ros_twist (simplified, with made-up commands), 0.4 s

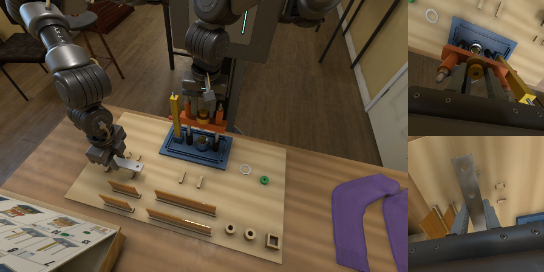R 581 -204 873, 0 0 -100, -100 0 0, 27. L 416 24 1001, 0 -2 -100, 13 -99 2, 37. Base. Camera 829 128 1442, -59 -14 -80, -26 96 2

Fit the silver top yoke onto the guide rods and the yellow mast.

right_twist: {linear: {x: 0.000, y: 0.000, z: 0.000}, angular: {x: 0.00, y: 0.00, z: 0.00}}
right_gripper: {position: 0.019}
left_twist: {linear: {x: 0.000, y: 0.003, z: 0.052}, angular: {x: 0.00, y: 0.00, z: 0.00}}
left_gripper: {position: 0.037}
cmd_vel: {linear: {x: 0.000, y: 0.000}, angular: {z: 0.000}}
